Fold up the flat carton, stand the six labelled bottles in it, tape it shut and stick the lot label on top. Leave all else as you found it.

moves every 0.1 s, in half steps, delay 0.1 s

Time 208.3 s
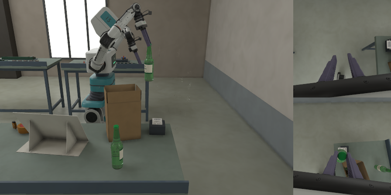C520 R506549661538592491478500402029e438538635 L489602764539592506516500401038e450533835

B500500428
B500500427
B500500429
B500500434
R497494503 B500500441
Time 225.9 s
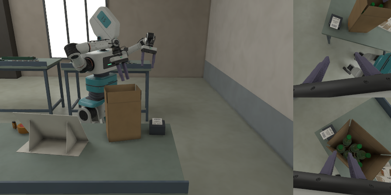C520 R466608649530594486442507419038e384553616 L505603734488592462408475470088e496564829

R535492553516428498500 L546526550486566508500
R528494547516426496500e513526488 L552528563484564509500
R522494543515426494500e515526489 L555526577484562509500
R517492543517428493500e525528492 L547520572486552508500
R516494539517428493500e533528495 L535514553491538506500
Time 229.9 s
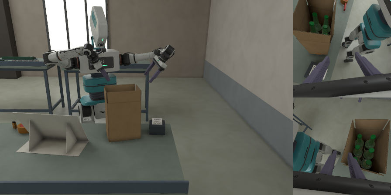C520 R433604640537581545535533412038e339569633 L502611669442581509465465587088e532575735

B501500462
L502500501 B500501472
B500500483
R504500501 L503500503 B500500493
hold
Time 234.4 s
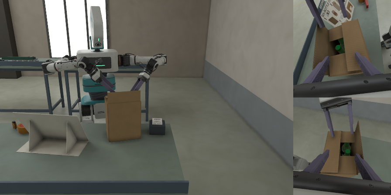C520 R446617623568570520518511402088e333585637 L476630632445573460475530592088e535586731

R528486446511538464500 L525488520441516504500
R524520451513536469500 L524490521444518503500
R515534471515528476500 L524492521447518500500
R504526512521514484500 L523496519456514497500
R498514548524504492500 L521500512467510497500
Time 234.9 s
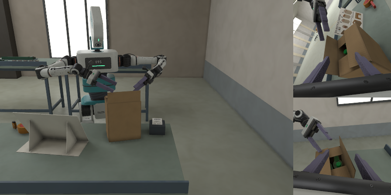C520 R451613613590543501491522403088e321596639 L480624637433541438481571568087e535592753

R501516556517506495500e474496508 L517504506482504496500
R511528553508512496500
R516530540501514496500
R516524527499514497500 L513506500
R516522521498514499500
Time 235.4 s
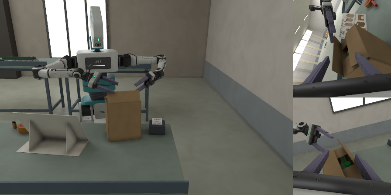C520 R451617624593536496483532407089e315594641 L481623639430531436483580557087e535592757

R517522523498512499500
R518520521496512499500
R521524518494518498500
R527530518491526497500e543628511
R530534517486534497500
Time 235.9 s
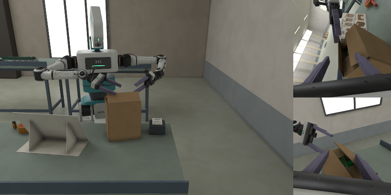C520 R455621628592534481471528409089e318601641 L481623639430531436483580557087e535592757

R531536515484536498500 L511508500499500496500
R531538513480534501500
R529538513482528504500
R524536511485524505500
R517536506487522508500
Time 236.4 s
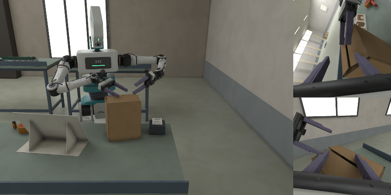C520 R462629632582526449444513418088e337628646 L481623639430531436483580557087e535591757

R513534505487518508500
R509530503491514507500 L511506500
R509524503496508505500
R503520499
hold
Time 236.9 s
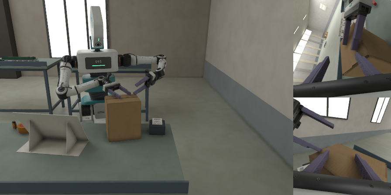C520 R466634634573522435433501426088e349635651 L482624639431532435484581557088e535591757

R498520495
R499520496502502507500
hold
hold
R498506493e507490492 L508482501500500500464
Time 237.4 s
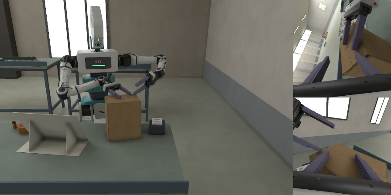C520 R466634634572521434433500426088e349635651 L482624639431532435485581557088e535591757

R498488493504502506500e511482487 L516458502499502497500
R498460493e512472483 L514440497493510483500
R492436493501498503500e506462479 L498432487484520467500
R470418495501488503500e467450469 L471448468480530455500
R444406495499480502500e428438464 L449472454477534447500
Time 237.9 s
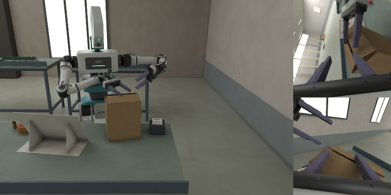C520 R465625633572524435433500426088e350630647 L484612638430537439500585552063e535591755

R421416476500490500500e416446474 L437492445475534444500e500476404
R407438456500506500500e417460487 L436502447475532444500
R402464441500514500500e411474500 L442504449476532443500
R398486429500516500500e402482514 L443510452478530443500
R397500420500516500500e395490526 L447514453478530443500
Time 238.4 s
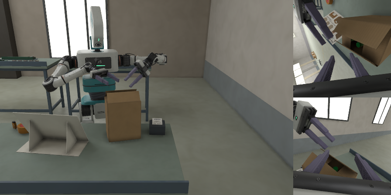C520 R443606625574524438436500424088e328617642 L469609625438560450558578523052e534584728

R399508419500516500500e396490535 L450518456480530442500
R401512420500516500500e402488541 L452520457480528442500
R401514420500516500500e409486546 L452522457480530442500
R401512422500516500500e415482548 L450526455480532442500
R404512423500514500500e428478546 L449526454481530446500
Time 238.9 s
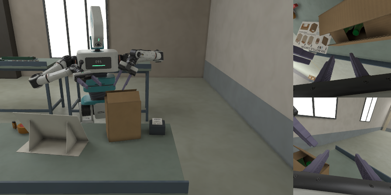C520 R412608602563525426424500435088e296612655 L453614611466580450594531485052e520572701

R422506438500512500500 L457520461483524458500
R445502459500508500500 L470512472489516471500
R473500480 L486504486495508485500
R492500493
hold
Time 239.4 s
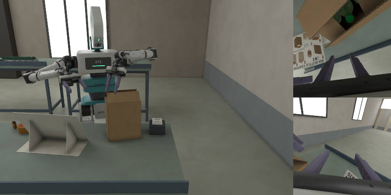C520 R397610590558524422420500440088e287609662 L444618604481582446594500467052e511568692

hold
hold
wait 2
R502502501
hold
hold
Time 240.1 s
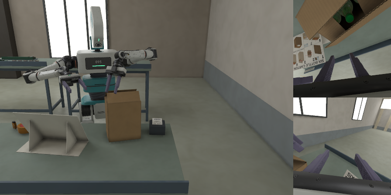C520 R397610590558524422420500441088e287609662 L444618604481582446594500467052e512569692

hold
B500500498
B499500492
B498500483
B496500474
R497500501500502500500 L496500499 B495500465
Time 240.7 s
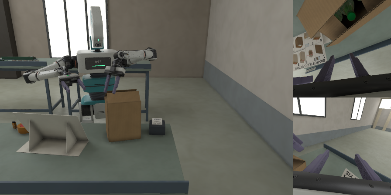C520 R393610590556524420418500443088e285609665 L441618603480582447594500465052e510569689

B495500457
B494500450
R498500500 B493501444
L498498502498502500500 B492501437
B491501432
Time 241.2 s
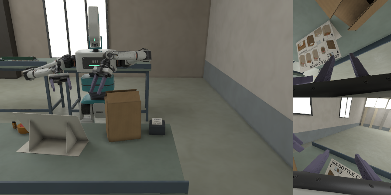C520 R363610597538524411408500461088e271609696 L412618600470582452585500447052e495569669

L500500500500500500500 B490500427
R498500500 B490500424
L498500500 B490501422
B490501420
B490501420
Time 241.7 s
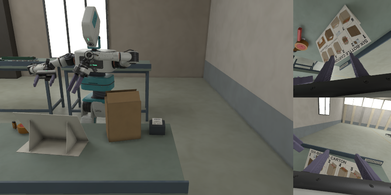C520 R326610616514524404401500486088e263609731 L374618606458582461568500427052e475569653

B490501420
B490501422
B491501425
B491500428
L502500499 B491500432
